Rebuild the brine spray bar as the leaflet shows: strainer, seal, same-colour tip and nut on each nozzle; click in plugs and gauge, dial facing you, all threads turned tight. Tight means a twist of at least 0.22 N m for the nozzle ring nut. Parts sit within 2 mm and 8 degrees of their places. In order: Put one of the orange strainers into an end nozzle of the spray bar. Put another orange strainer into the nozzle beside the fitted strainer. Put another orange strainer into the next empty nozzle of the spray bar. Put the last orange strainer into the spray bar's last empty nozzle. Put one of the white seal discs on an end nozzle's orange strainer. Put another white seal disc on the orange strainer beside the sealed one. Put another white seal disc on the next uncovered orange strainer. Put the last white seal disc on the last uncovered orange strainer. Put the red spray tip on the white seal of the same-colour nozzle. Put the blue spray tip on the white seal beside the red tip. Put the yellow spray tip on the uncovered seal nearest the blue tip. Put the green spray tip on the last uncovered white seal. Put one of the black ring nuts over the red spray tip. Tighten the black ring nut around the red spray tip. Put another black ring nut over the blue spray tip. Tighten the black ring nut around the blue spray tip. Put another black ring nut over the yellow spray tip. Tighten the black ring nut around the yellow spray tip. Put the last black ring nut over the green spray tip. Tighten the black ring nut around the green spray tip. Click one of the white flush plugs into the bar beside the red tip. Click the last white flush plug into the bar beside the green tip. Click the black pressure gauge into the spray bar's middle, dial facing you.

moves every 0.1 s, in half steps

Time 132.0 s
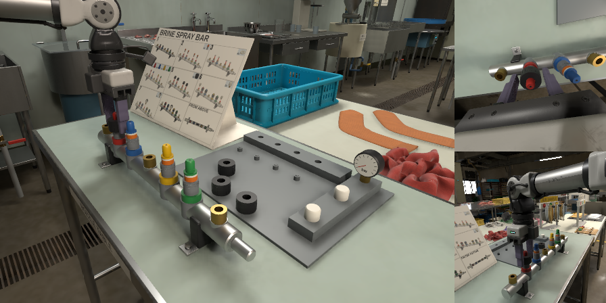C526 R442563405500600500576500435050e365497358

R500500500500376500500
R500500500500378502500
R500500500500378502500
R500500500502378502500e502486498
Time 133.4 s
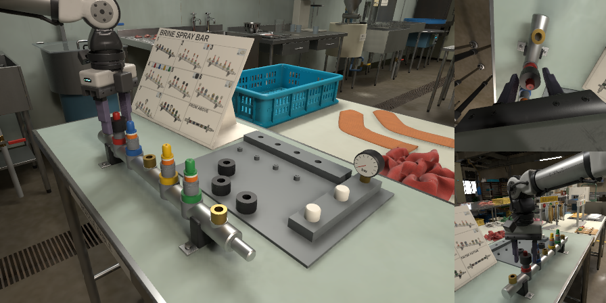C526 R442563405500600500542500591050e366489357

hold
hold
hold
hold
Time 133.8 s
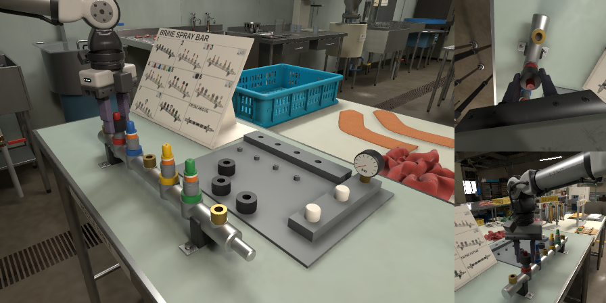C526 R442563405500600500542500591037e366489357

hold
hold
R500500500500528500500
R500500500500574500500
R500500500500612500500e496524504
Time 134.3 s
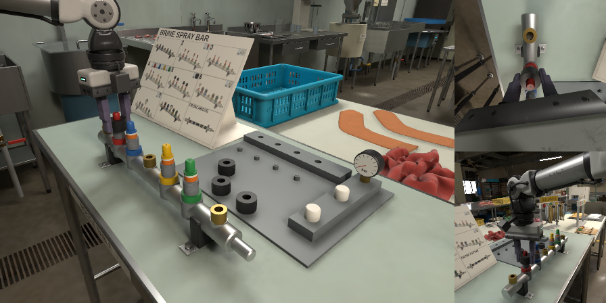C526 R442563405500600500569500573036e366490357

R500500500498624498500
R500500500498626498500
R500500500498628498500
R500500500500628498500
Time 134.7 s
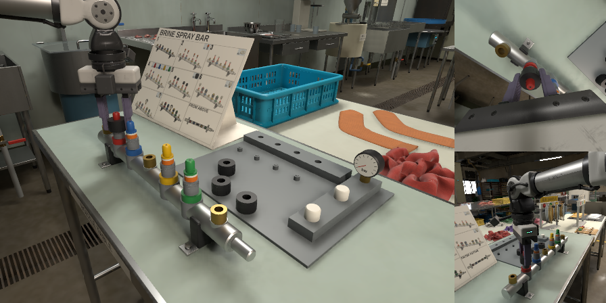C526 R442563405499600500600501493036e365494357

R500500500498628498500
R500500500498626498500
R498500500498626498500
R498500500498628498500e496524500
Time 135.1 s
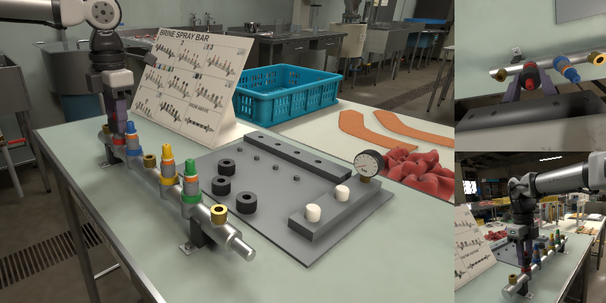C526 R442563405499600501567501426036e365497358

R498500500496628498500
R498500500496628498500
R498500502496626500500
R498500502498626500500
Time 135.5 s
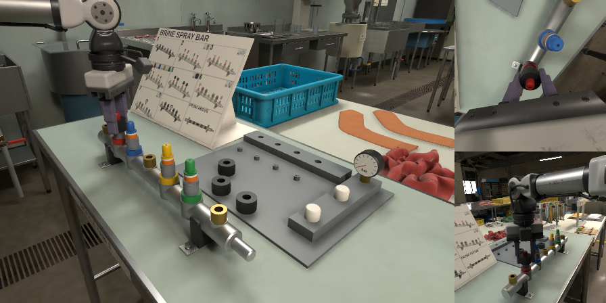C526 R442563404500600501474501404036e365501358

R498500502498626500500
R498500502498628500500
R498500502496628500500
R498500502498628500500
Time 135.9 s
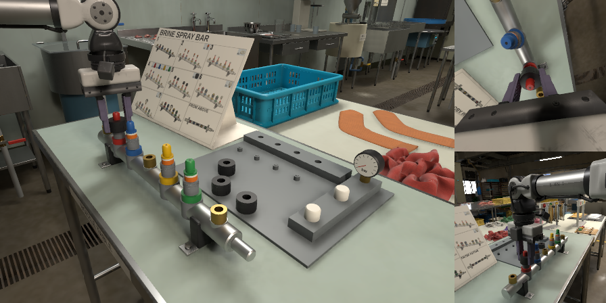C526 R442563404500600501409500459036e364502357

R500500502498626500500e504514504
R500500504498614500500
R500500504498590500500
R500500504500574500500
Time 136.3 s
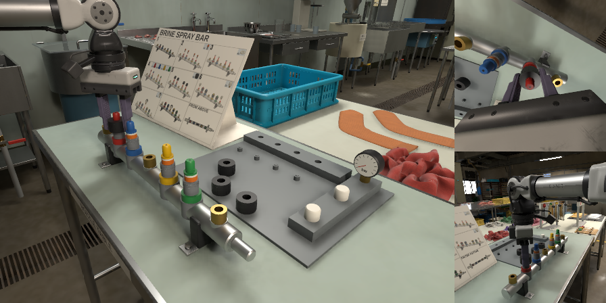C526 R442563405500600500404500528038e364505358

R500500500500568500500
R498500498500554500500
hold
hold
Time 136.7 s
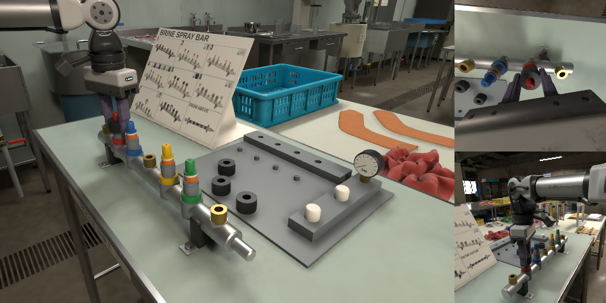C526 R442563404500600500416500554037e364505358

hold
R500500502500504500517
hold
hold
hold
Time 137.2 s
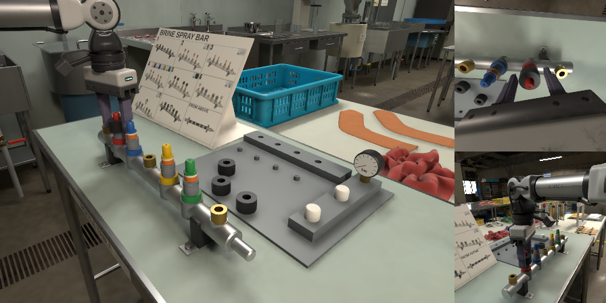C526 R442563405500600500416500555054e364505358

hold
hold
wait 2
R500476500
R502450500500496500500
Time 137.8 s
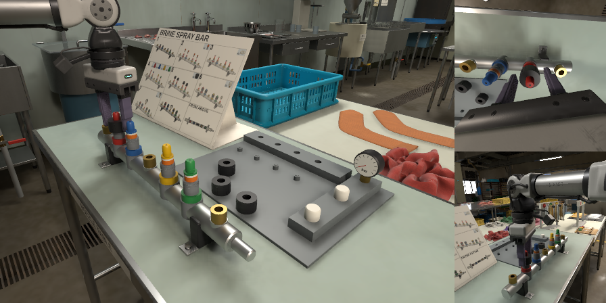C526 R442560405500600500417500555054e364504358

R516436498500482500500
R535440495500464502500
R565460490500440502500
R590484487500422500500
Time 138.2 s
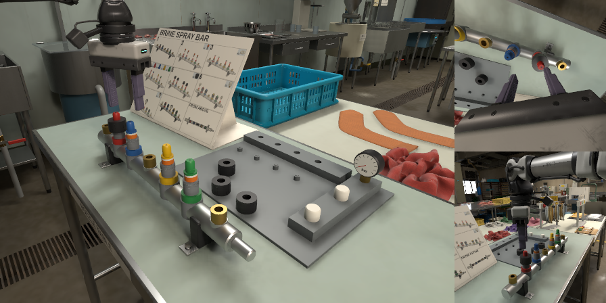C526 R449550404499600500406499534054e369497361

R598508486500412500500
R592520487500408500500
R586530486500406500500
R582536488502406500500
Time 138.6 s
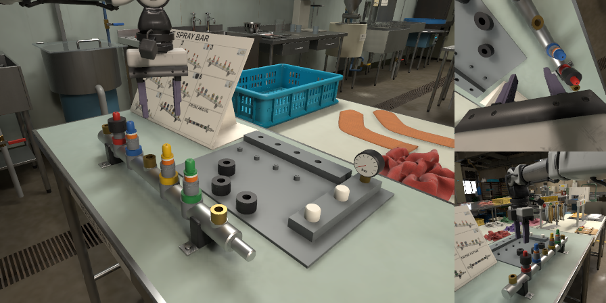C526 R470555400500600500406500465054e382494371

R579540490502406500500
R580542488502408500500
R582546488500408500500e571516537
R584550488502408500500e573520535
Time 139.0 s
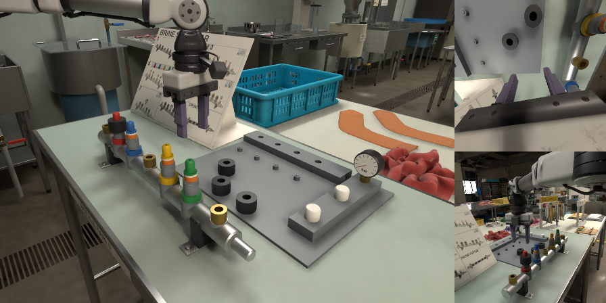C526 R486563398499600500447499416054e396494379

R586556486502410500500
R586558486502420500500
R563554490500444500500
R537544494500470498500
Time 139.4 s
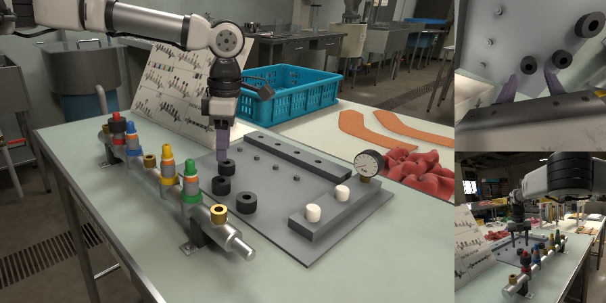C526 R500573396499600500489499401054e412499385

R514524497
hold
R500500502502500500500
hold
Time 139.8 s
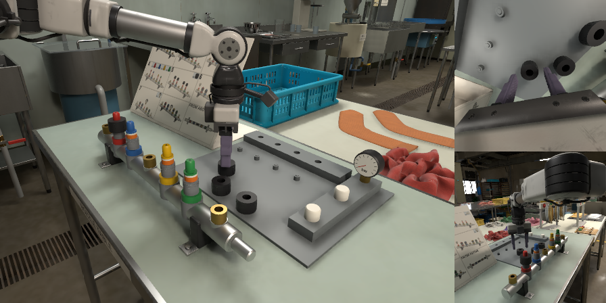C526 R502577396500600500494500400054e413501386

R500500500500500500500
hold
R500500500
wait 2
R500512502
R502526502
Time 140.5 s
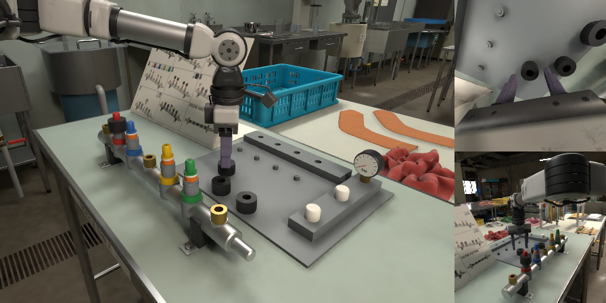C526 R502578396500600500494500400054e413501386

R502534502
R500532500
R500524500
R500512500
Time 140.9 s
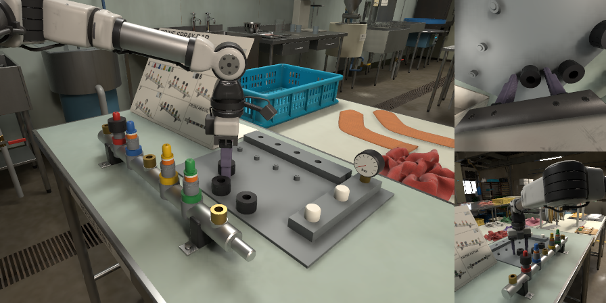C526 R502584396500600500494500400054e414505386

R500504500
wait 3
R500500500500500500470
hold
hold
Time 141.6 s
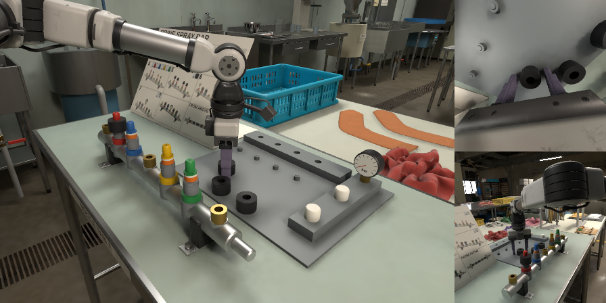C526 R502584396500600500494500400053e414505386

hold
hold
hold
R496488500500492500500
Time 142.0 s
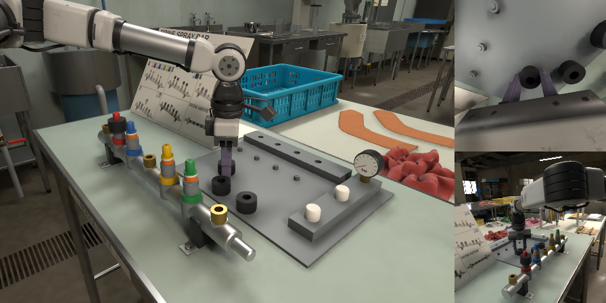C526 R502584396500600500494500400036e414505386

R488468499500476500500
R474448497500452500500
R460440494500430500500
R452442493500414502500
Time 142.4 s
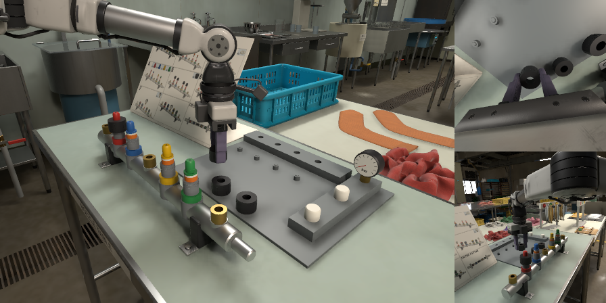C526 R497575395500600500524500403036e409499385

R452448493500410502500
R456452496500408502500e454466479
R456456494502408500500e458468478
R458458494502408500500
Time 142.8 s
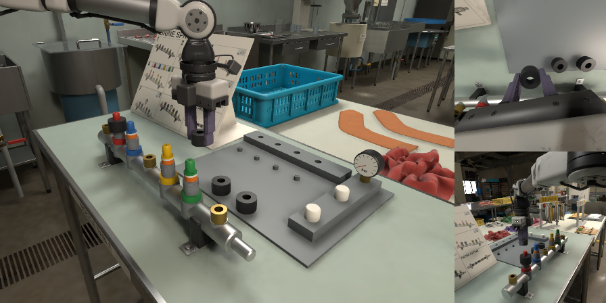C526 R487564394500600500582500443036e400492380

R458458496500408502500
R458460496500408502500
R456460494500408500500
R454462493500408500500
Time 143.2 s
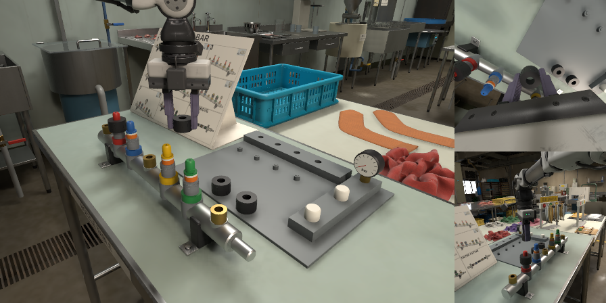C526 R478556393500600500600500503036e392484375

R454462493500408500500e459490472
R450464493500410502500e453498471
R444466494500410502500e449502467
R437472492500410502500e444502460
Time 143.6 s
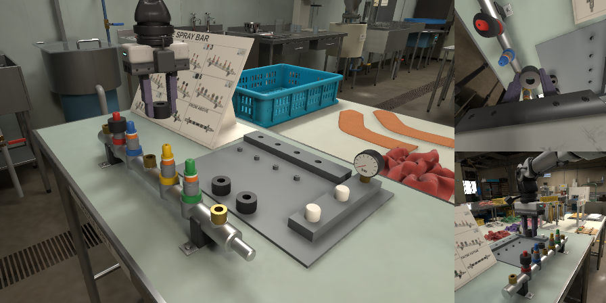C526 R468549392500600500578500562036e382481368

R429486491500410500500e440502452
R435500491500426500500e446496452
R452514493500454500500
R474518495500480502500
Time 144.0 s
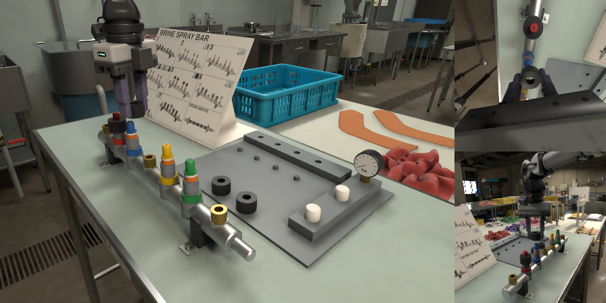C526 R456550390500600500545500589036e372481359

hold
hold
R500500500
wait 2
R492510503
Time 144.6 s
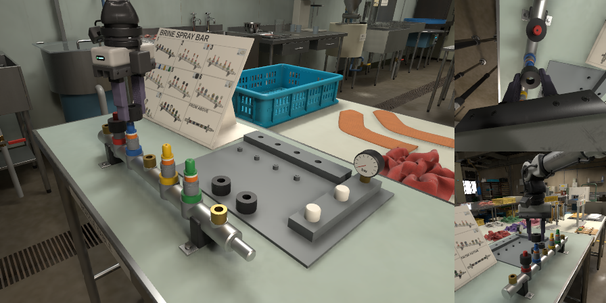C526 R455550390500600500544500590036e371481359

R485520507
R487530507
R496532504
R500528500
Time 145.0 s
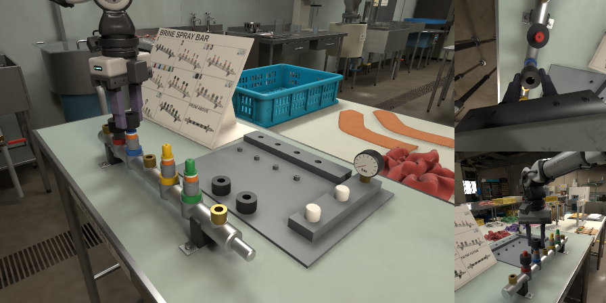C526 R453556391500600500544500590036e370484359

R500522498
R500518500
R500516500
R502514500
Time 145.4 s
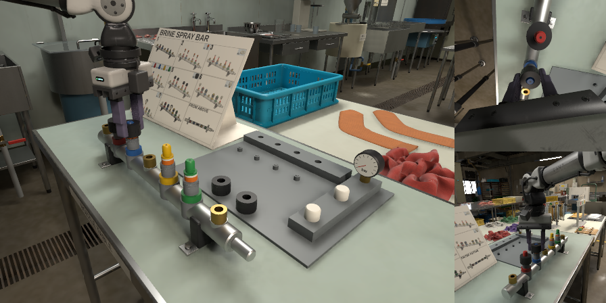C526 R453560391500600500544500590036e370486359

R500512500
R500508500
hold
hold
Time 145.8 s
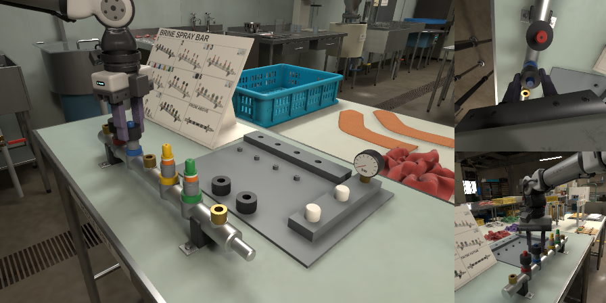C526 R453561391500600501544500590036e370486360

R500502500498550500500
R500504500498598500500
R500504500498626498500
R500504500498628498500
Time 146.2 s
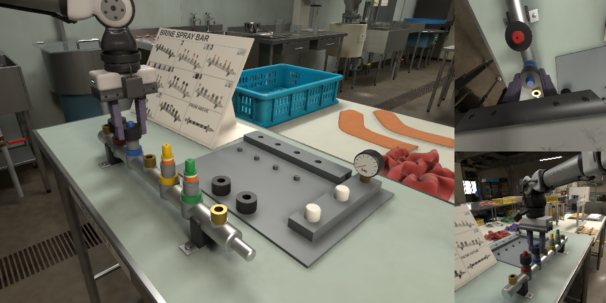C526 R453561391500600501583500555036e369489360

R500504500498630500500
R500504498498630500500e494532503
R500504498498630500500
R500504498498630500500
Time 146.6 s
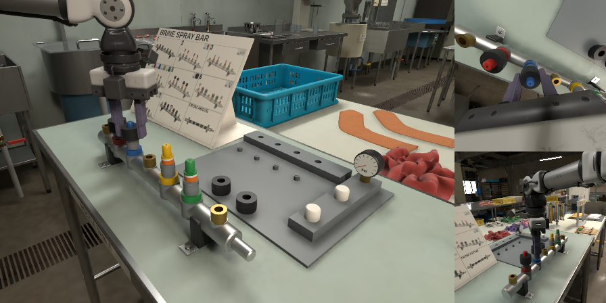C526 R453561391500600501595500470036e368494360

R500504498498630500500
R498504498496630500500
R498504498496630500500
R498504498498630500500
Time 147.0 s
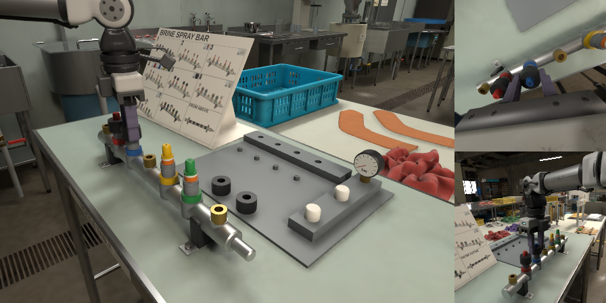C526 R453561391500600501536501407036e368498360

R498504498498630500500
R498504500496630500500
R498504500498630500500
R498504500498630500500e504524504
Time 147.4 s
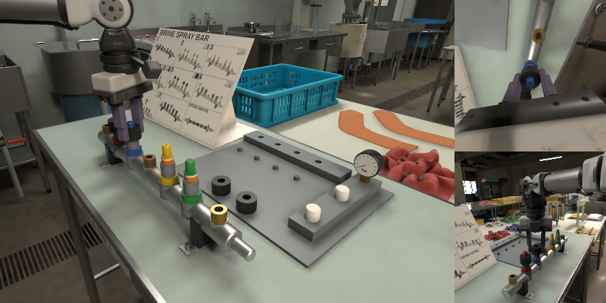C526 R453561391501600501460501409036e367501361

R498504500498630502500
R498504500498628502500
R498504500498628502500
R498504500498630502500
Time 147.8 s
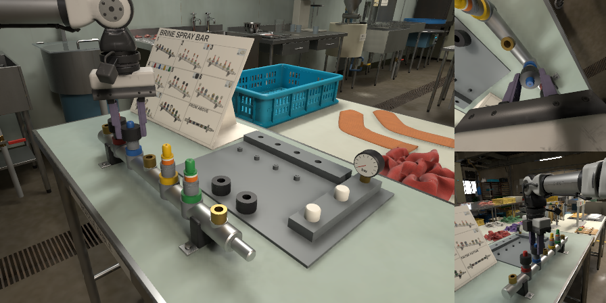C526 R453561391501600501401501485036e367504361

R498504500498630502500
R498504500498622502500
R500504500498580502500
R500502502498534502500
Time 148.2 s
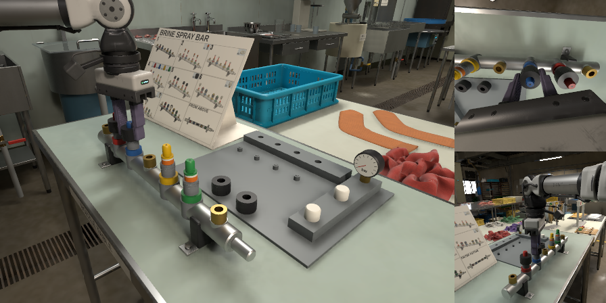C526 R453561391501600500419500558036e367505361

hold
hold
R498502502500500502513
hold
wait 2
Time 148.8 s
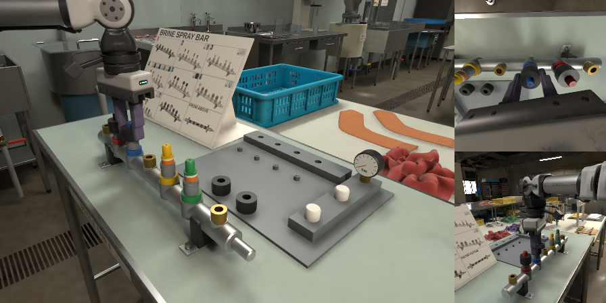C526 R453561391500600500421500561039e368505361

hold
R500500500
R500500498500492500500
R500500500500450500500e500504500
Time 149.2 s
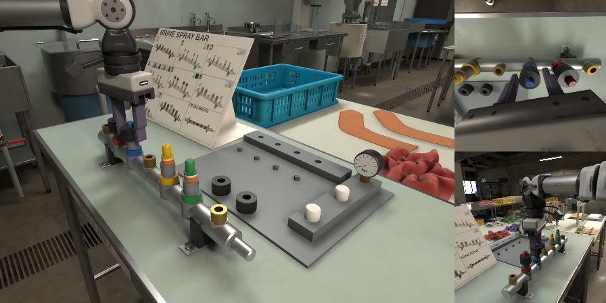C526 R453562391500600500420500559049e368505361

R500500500500404500500
R500500500500378500500
R500500500500372502500
R500500500500372502500
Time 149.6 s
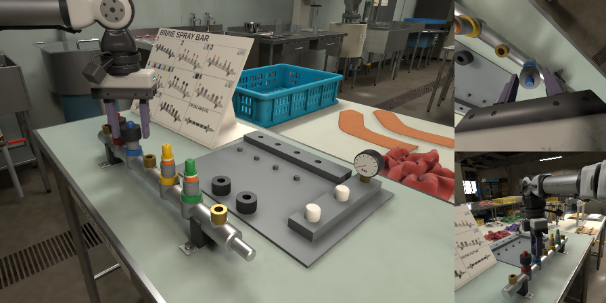C526 R453562391500600500401500489049e368504361

R500500500502372500500
R500500500502372500500e500492498
R500500500500372500500
R500500500500372500500
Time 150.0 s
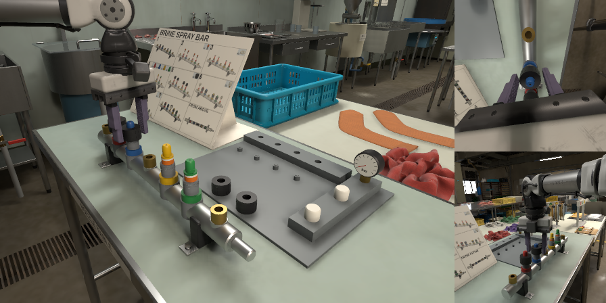C526 R453562391500600500446500416049e368502361

R500500500500372502500
R500500500500372502500
R500500500500370502500e502488500
R500500500502370500500
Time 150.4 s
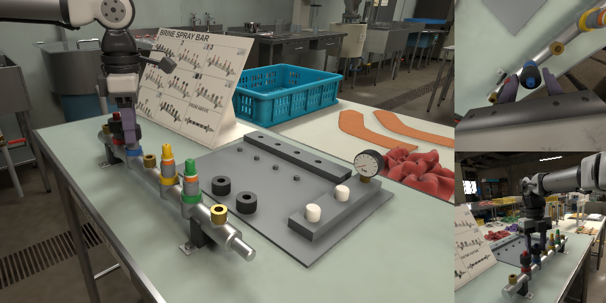C526 R453562391500600500532500405049e368498361

R500500500502372500500
R500500500502372502500
R500500500500372502500
R500500500500372500500e502486498
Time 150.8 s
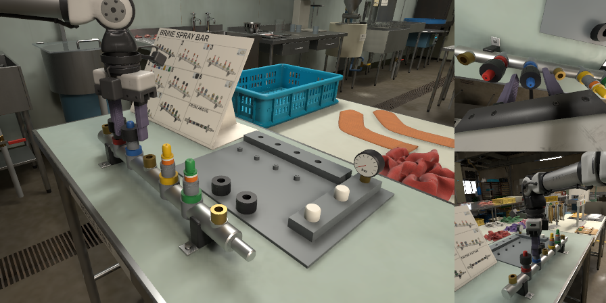C526 R453562391500600500594500466049e369494361

R498500502502372500500
R500500500502372502500
R500500500500372502500
R500500500500372500500
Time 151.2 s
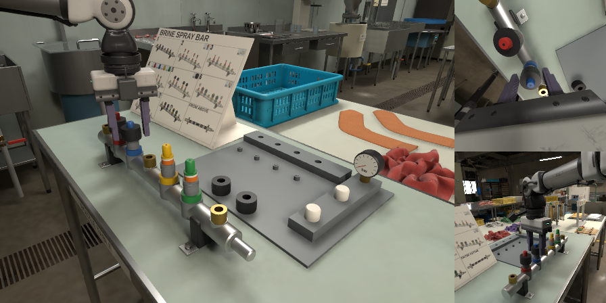C526 R453562391500600500586500552049e369490360

R498500500500380500500e504482496
R498500500500420500500
R500500500500466500500
hold
